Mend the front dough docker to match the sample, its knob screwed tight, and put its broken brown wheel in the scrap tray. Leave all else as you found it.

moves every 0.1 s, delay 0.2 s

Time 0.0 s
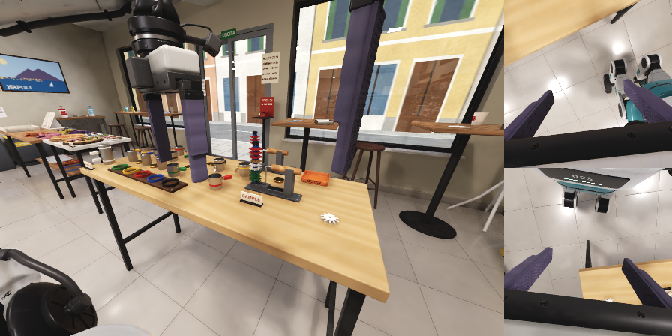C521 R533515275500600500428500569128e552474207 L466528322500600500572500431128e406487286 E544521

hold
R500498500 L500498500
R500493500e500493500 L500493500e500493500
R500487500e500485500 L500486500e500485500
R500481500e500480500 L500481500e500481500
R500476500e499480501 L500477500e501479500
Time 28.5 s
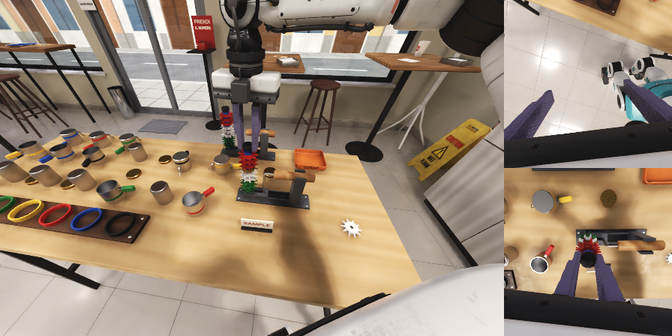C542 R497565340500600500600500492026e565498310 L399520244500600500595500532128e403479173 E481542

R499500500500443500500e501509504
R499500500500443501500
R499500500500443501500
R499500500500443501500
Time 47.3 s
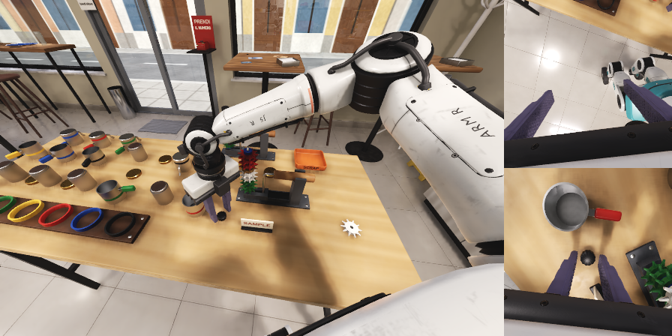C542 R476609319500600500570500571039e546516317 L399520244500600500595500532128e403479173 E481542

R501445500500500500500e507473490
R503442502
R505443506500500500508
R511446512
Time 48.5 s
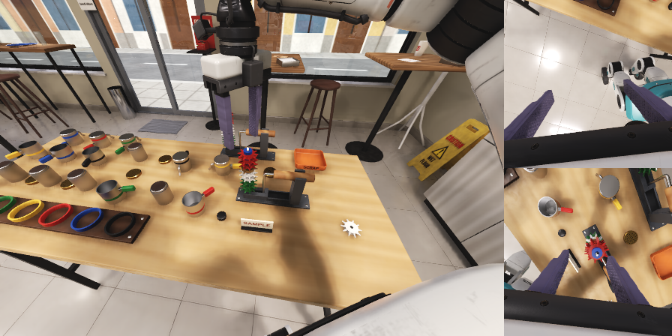C542 R494557337499600500570501571069e563498310 L399520244500600500595500532128e403479173 E481542

R502512502e502502501
R500508500e501502501
Re500501500
hold
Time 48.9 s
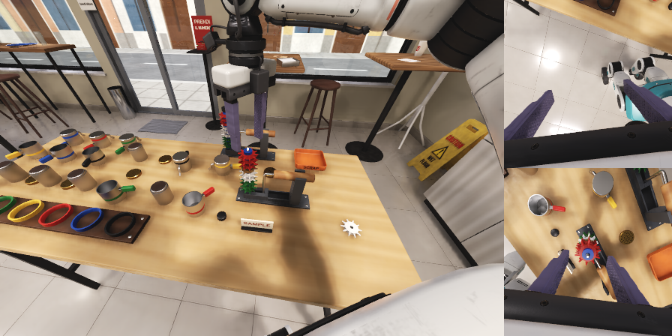C542 R497561340500600500570500571069e565500311 L399520244500600500595500532128e403479173 E481542

hold
R500509500500498500500
R500519500500497500500
R500528500
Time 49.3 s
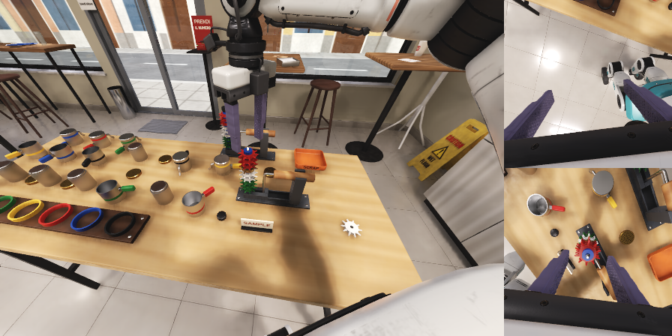C542 R496562340500600500570500572069e565500311 L399520244500600500595500532128e403479174 E481542

R500532500500499500500
R500529499
R500520500
R499510500
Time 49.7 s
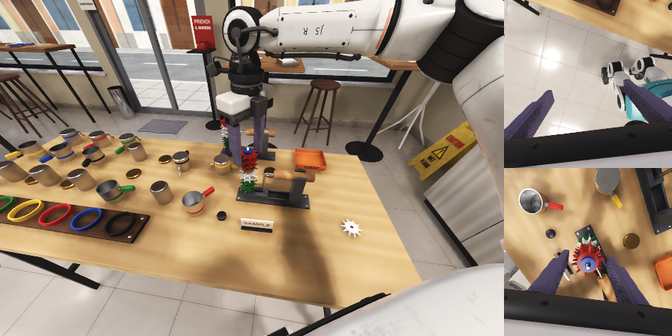C542 R496574340500600500568500574069e566505313 L399520244500600500595500532128e403479173 E481542

hold
hold
R500500500500500500479
hold
hold
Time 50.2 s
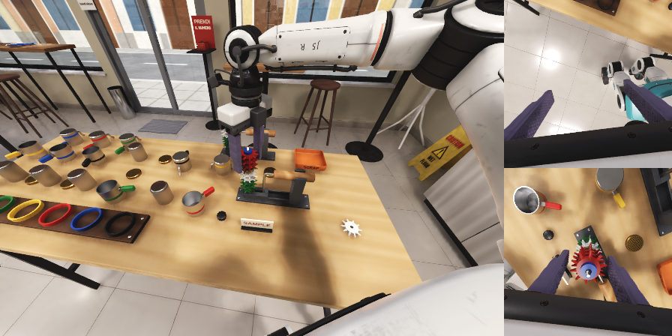C542 R496578340500600500568500574069e567507314 L399520244500600500595500532128e403479174 E481542

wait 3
R500500500500500500493
hold
hold
R500492500
R500484500
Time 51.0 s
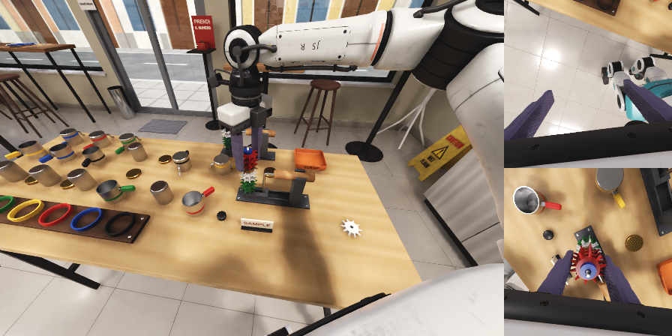C542 R496578340500600500568500574053e567507314 L399520244500600500595500532128e403479174 E481542

R500479500
R500478500
R500477500
R500478500e498489495
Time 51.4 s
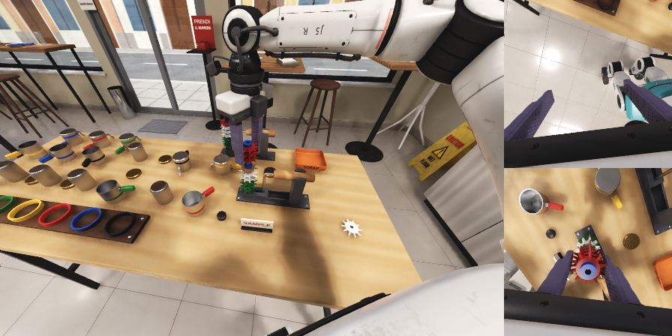C542 R496571340500600500568500574053e567505313 L399520244500600500595500532128e403479174 E481542

R500480500e498489495
R500483500
R500490500
hold
